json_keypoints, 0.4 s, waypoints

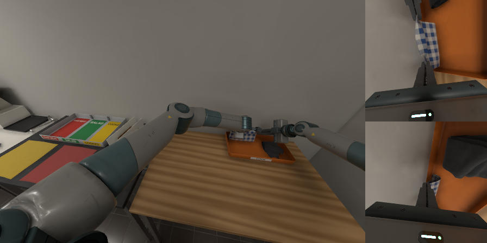R 892 -249 930, 58 45 -68, -71 -12 -69, 2. L 864 -98 924, 69 -3 -72, -72 -13 -69, 3. Base. Camera 140 27 1470, 76 27 -59, 34 -94 0
{"right": {"points": [822.0, -302.6, 1011.2, 899.4, -247.4, 937.2, 883.8, -250.0, 922.2]}, "left": {"points": [780.9, -95.3, 1010.7, 855.8, -99.9, 916.3, 872.4, -97.0, 932.2]}, "base": [0.0, 0.0, 0.000]}

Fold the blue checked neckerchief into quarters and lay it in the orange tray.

{"right": {"points": [769.2, -312.2, 972.2, 833.0, -259.3, 884.9, 816.7, -262.0, 873.6]}, "left": {"points": [729.3, -104.7, 973.0, 789.2, -111.5, 868.7, 806.1, -108.5, 880.3]}, "base": [0.1, 0.0, 0.000]}
